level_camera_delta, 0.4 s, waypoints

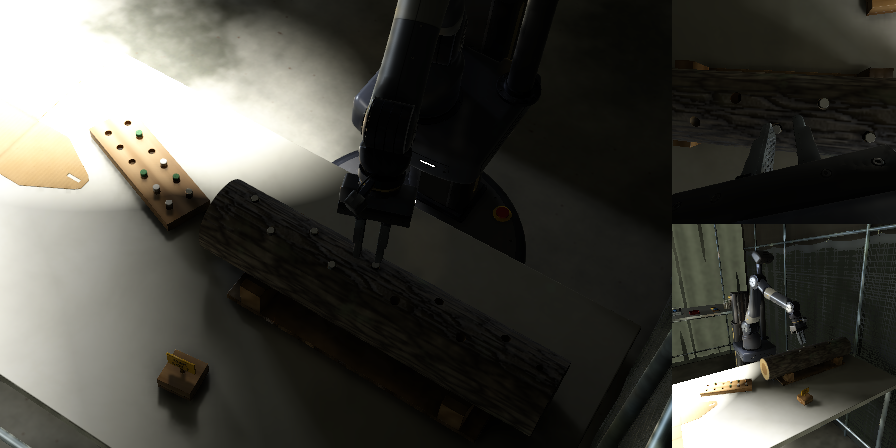R 111 1334 890, -7 94 -34, -98 0 22, 23. Base. Camera 1519, 4 82 58, 100 -5 0

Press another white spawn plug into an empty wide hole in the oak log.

R373492600500537500501 B500500500
